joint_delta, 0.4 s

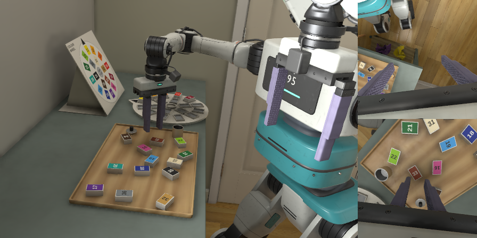R joints 89 64 -82 116 -87 97 -49, 400 -287 69, -1 0 -100, 98 20 -1, 37. L joints 141 52 -100 114 -49 105 -115, 319 222 285, 0 0 -100, 0 100 0, 128. Torso joints 271. Base. Camera 760 633 551, -40 -82 -41, -91 40 8

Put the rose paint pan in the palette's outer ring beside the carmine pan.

R492383497411478492418500 L500500500500501500500500 B500500500
